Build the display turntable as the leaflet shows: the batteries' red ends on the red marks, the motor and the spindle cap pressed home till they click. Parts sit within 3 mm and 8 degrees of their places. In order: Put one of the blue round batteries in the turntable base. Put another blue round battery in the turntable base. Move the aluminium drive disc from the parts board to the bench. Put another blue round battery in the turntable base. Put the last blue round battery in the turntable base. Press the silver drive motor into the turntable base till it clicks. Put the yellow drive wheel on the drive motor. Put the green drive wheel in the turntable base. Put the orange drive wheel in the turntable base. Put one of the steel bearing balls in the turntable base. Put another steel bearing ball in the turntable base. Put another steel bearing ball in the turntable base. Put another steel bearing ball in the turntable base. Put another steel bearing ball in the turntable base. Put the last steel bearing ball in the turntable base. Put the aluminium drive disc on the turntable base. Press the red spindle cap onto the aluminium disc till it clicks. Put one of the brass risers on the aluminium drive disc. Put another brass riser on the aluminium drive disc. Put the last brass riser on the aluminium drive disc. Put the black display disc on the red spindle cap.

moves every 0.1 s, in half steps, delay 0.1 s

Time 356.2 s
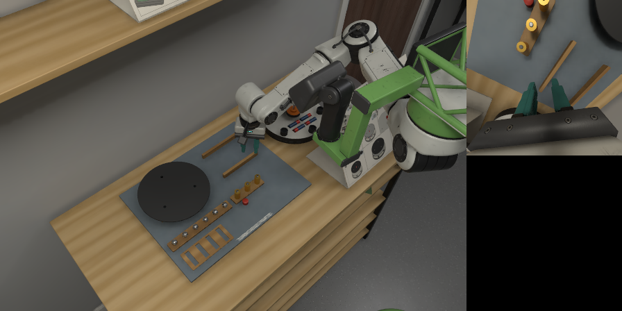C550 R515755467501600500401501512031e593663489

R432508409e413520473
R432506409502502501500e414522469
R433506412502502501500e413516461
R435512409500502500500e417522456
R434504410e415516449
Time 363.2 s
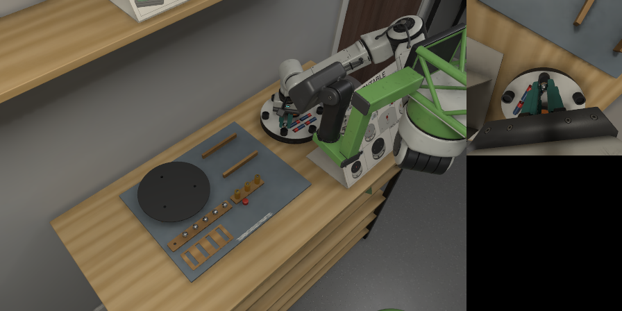C550 R549760502500600500402500519017e624660490

hold
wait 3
R500510500
R500520500
R501522498
R501516498
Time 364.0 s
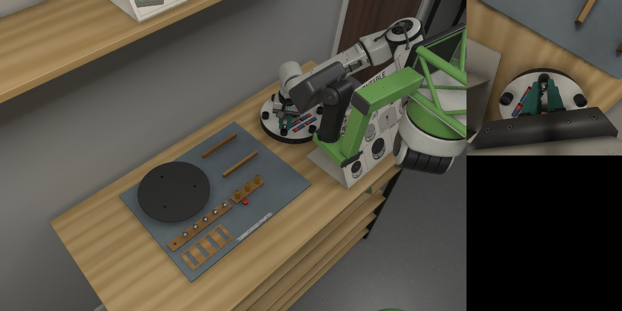C550 R549762502500600500402500519017e624662490

R500512500
R500510500
hold
hold
hold
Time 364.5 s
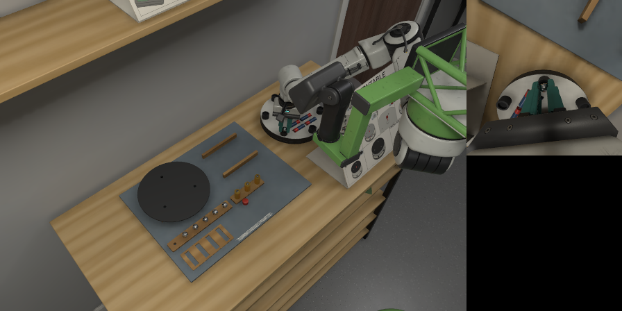C550 R549765502500600500402500519017e623664490

R498500499500500500512
hold
hold
hold
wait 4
R497474495
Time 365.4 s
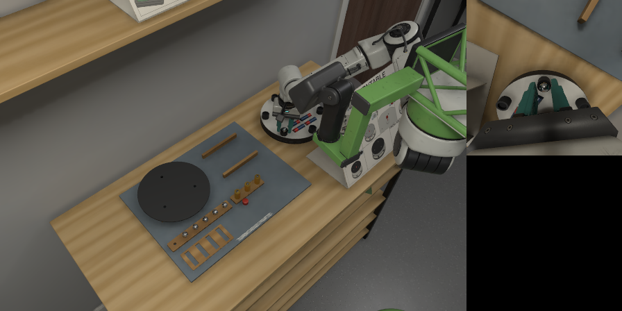C550 R549765502500600500402500519029e623665491

R489454486
R469458459e482470500
R447474432500500500503e456482503
R436490417e438496504
R434500416
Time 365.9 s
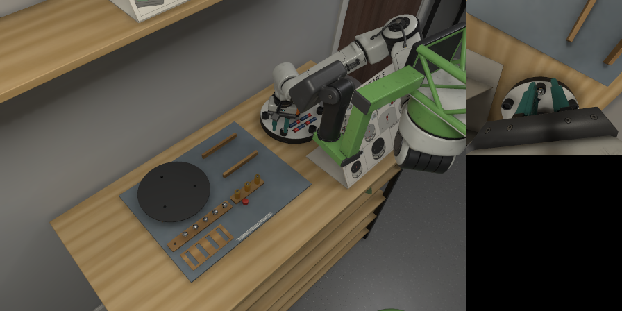C550 R542757493500600500402500519029e619659491

R433504415
R433504415e423516497
R433504415e423514494
R433504415e421520490
R433504415e417522484
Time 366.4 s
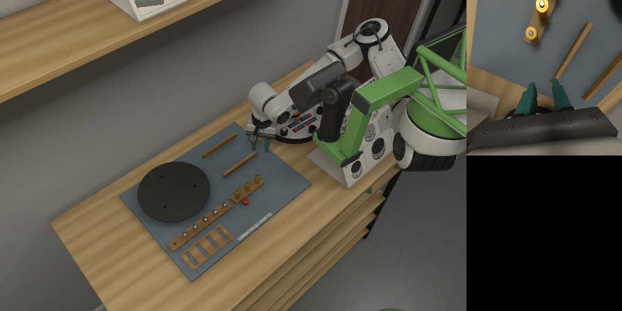C550 R524758471500600500402500519032e599663491

R434504416e417520482
R434504416e415514475
R433504415e410516468
R433504415e414520463
R434502416e418518459
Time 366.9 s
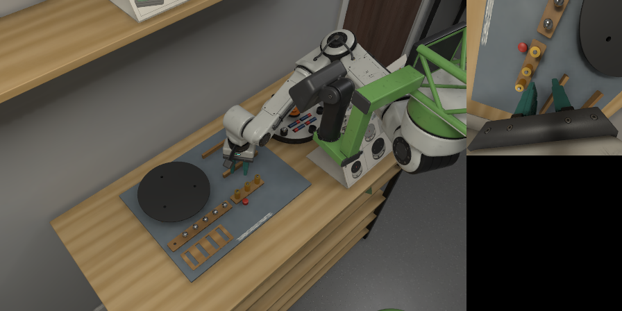C550 R505760448500600500402500519032e576668484

R436504414e421518454
R433502415e419518447
R434506416e423520443
R434504416e424516438
R432500416e427512431
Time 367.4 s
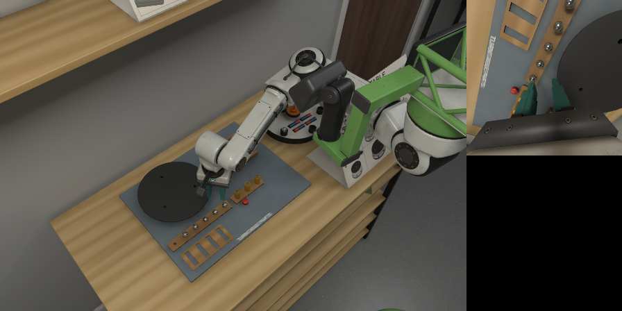C550 R487761425501600500402501519032e554673471

R433504415e431520426
R436506417e437516423
R441518421e442520422
R454520442
R474524466
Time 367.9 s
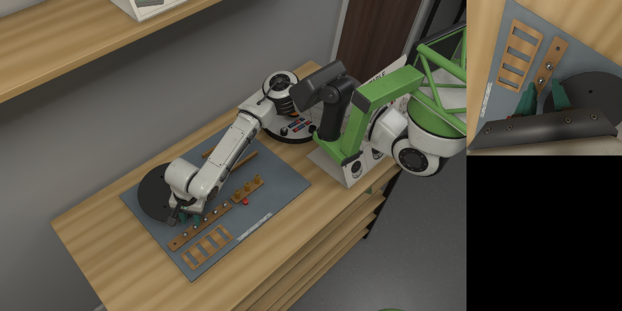C550 R469763403500600500402500519032e535678451

R489514488
hold
hold
hold
R500500500
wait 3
R500512500
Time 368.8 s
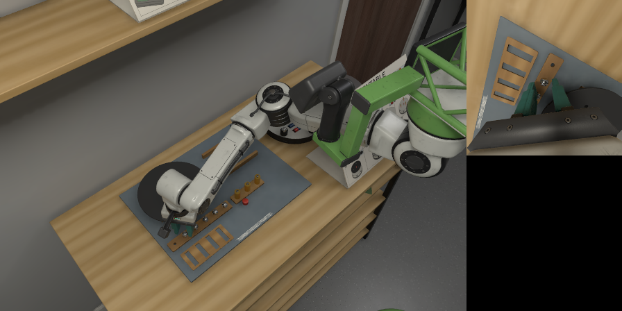C550 R465766398500600500402500519032e532680446

R500524500
R501528498
R500522500
R500514500
hold
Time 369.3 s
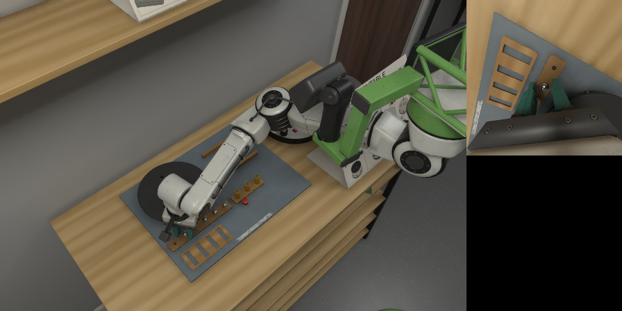C550 R466772398500600500402500519032e532684445

hold
R500498500500500500468
hold
hold
hold
hold
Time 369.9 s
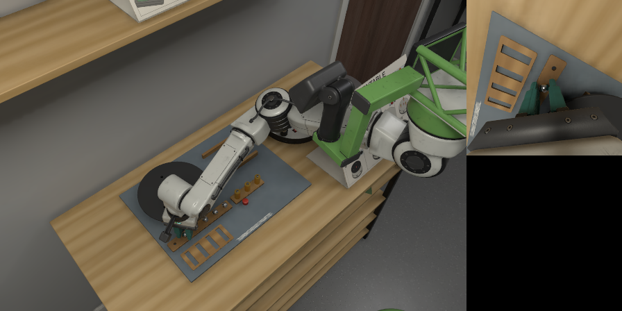C550 R465772398500600500402500519019e532685445

hold
hold
hold
R505478507
R512456520e510468526
R525454549e527460550
